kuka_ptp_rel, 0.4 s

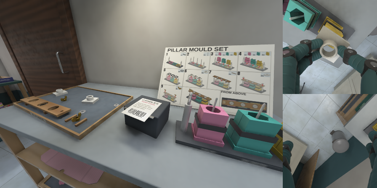R joints 98 99 -54 118 119 -107 -16, 331 -336 316, 0 0 -100, 42 91 0, 126, tips 0 -75 146, 12 74 147, -12 74 147. L joints 109 11 -73 50 -85 93 22, 512 -107 162, -1 0 -100, 78 -63 -1, 23, tips 0 20 145, 12 -20 146, -12 -20 146. Torso joints 472. Base. Head 40 22. Camera 179 59 222, 71 60 -37, 64 -76 0

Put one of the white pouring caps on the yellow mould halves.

R: PTP_REL {A1 -0.09, A2 0.15, A3 -0.02, A4 -0.03, A5 -0.01, A6 0.07, A7 -0.20}
L: PTP_REL {A1 0.05, A2 -0.56, A3 -0.06, A4 -0.87, A5 -0.08, A6 -0.07, A7 -0.32}
L: GRIP(8.3)
